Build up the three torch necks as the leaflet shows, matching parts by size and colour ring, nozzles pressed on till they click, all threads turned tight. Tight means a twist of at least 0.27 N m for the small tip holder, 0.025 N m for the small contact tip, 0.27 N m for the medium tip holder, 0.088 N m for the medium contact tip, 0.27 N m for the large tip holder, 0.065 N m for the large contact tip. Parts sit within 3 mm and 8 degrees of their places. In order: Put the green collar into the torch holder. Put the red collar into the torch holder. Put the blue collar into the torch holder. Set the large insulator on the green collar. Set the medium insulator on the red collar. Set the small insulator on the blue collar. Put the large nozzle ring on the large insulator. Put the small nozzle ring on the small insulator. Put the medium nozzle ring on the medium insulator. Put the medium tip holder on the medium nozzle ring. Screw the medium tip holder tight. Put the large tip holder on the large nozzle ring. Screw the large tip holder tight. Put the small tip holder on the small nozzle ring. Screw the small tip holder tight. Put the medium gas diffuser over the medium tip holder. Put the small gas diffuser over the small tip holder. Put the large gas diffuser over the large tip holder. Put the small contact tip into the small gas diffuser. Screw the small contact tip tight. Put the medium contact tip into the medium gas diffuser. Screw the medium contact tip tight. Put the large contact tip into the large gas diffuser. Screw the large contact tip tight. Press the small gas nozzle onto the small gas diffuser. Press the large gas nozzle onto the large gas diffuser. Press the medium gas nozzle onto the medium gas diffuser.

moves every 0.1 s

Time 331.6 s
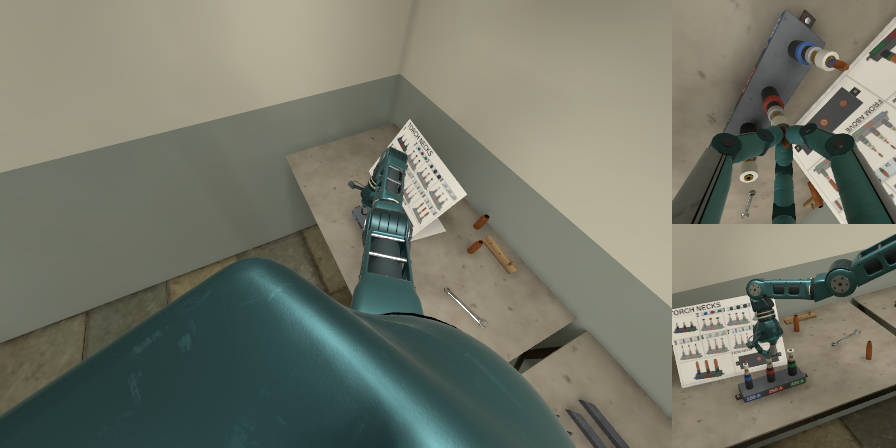C559 R539679374524596511587474542004t500490652i509505652m492505652e526607311

R500499501501559500500i489493493
R501500501501559500500
R501500501501560500500
R502499501501560500500
R502500501501560500500
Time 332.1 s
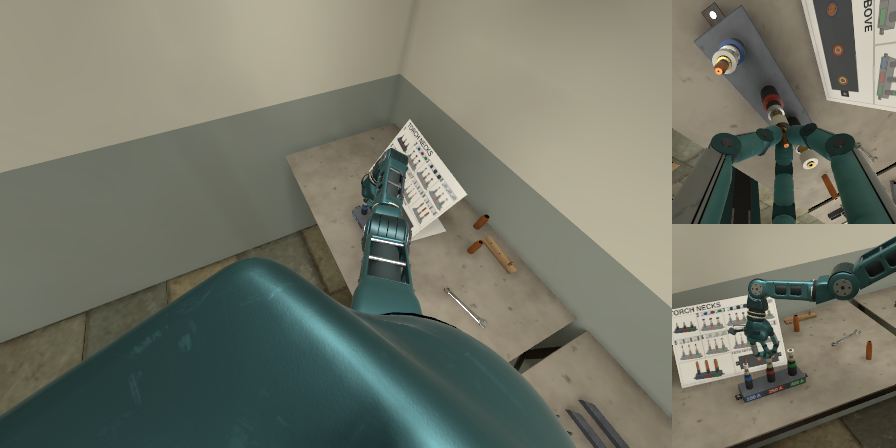C559 R539679374518596481569473433004t500489653i509505652m493504652e526610309

R502500500502557499500m509494494
R502499500502552499500
R502500500501538499500
R501500499501518499500
R501499499501505499500
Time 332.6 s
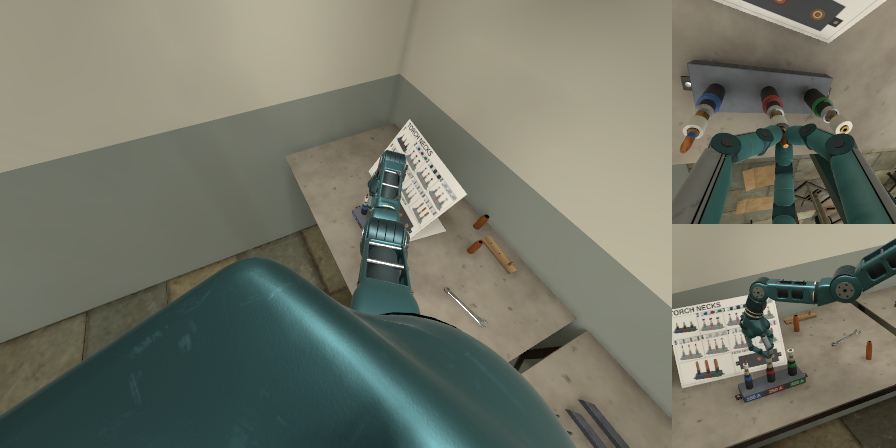C559 R539679375500597474503474403004t500489653i509505652m492505652e525612308

hold
hold
R500499499500499500500t500505498i495496497m505497497
R500499499500497500500t500499500i499500500m501500500
R500500499500493500500i501500500m499500500
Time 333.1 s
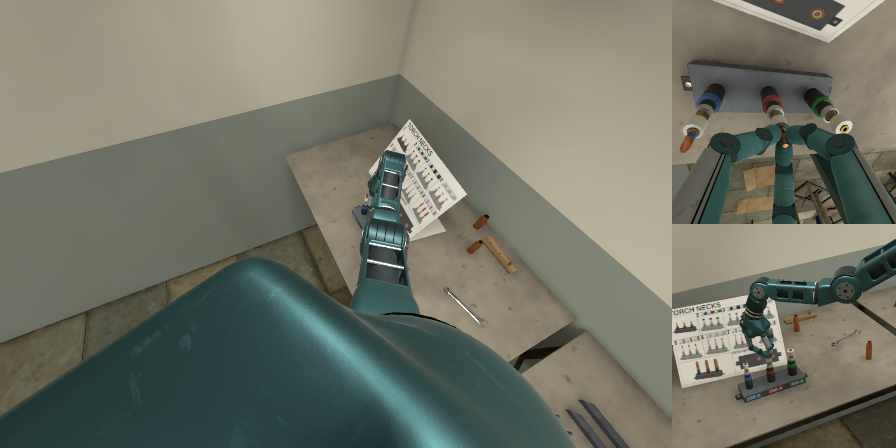C559 R539679374500597474503474403005t500488653i509505652m492505652e525612308

R500500499500485499500t500499500i501501500m499501500
R499500499501469499500t500499499i502501499m498501499
R499500499500453500500t500498500i503502500m497502500
R499500499500445500500t500497499
R499499500500444501500
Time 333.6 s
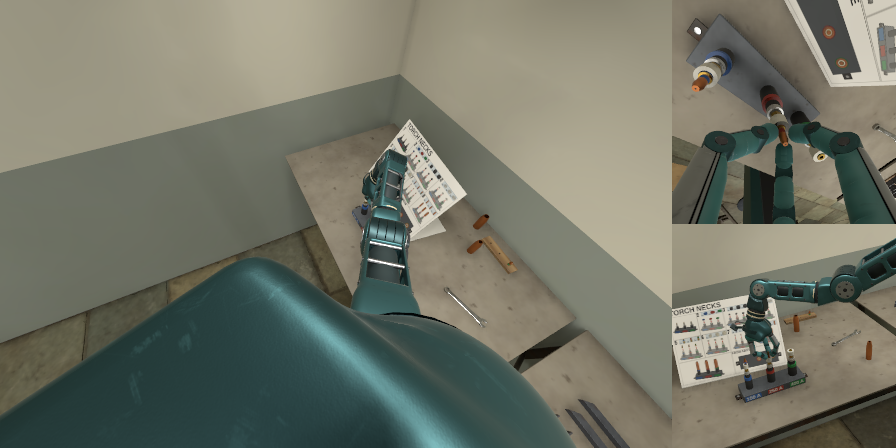C558 R539679374517596480561473425012t500484653i512507652m489506652e525612309

R499500499500445501500t500499500m498501500
R500499499500445501500t500501500m498501500
R500499499500444500500t500501500
R501500499500444500500
R501500498500444500500
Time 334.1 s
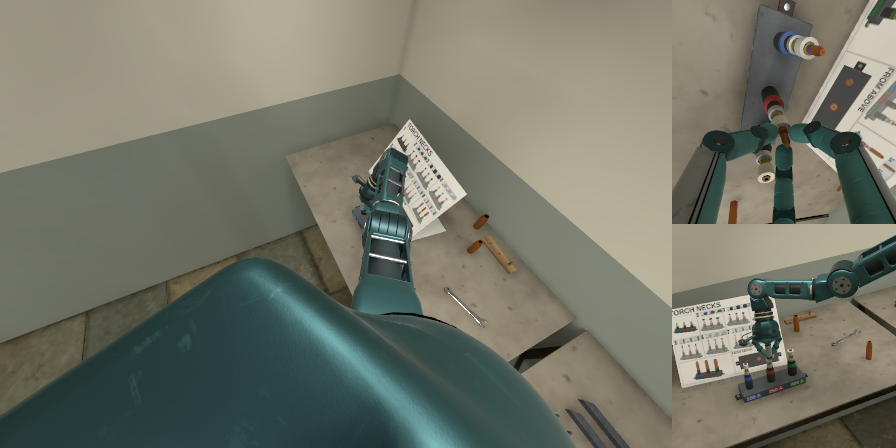C558 R539679374525596507593474525015t500484652i513508652m487508653e526608311

R501499498500445501500
R501500498500445500500i501500500
R501500499500444500500
R500500499499444500500
R501499500500444500500
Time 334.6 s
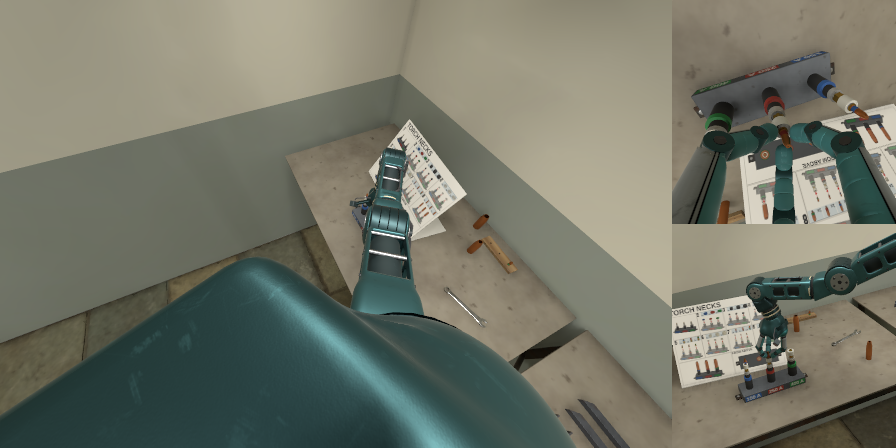C558 R539679374509597525535474590015t500484652i514508652m487508653e526606313

R501499500500444500500
R501500500500445499500t500503500i498499500m503499500
R501500500500448499500t500505500i496498500m504497500
R501500500500454500500t500505500
R500500500500470500500t500505500i496498500m505497500
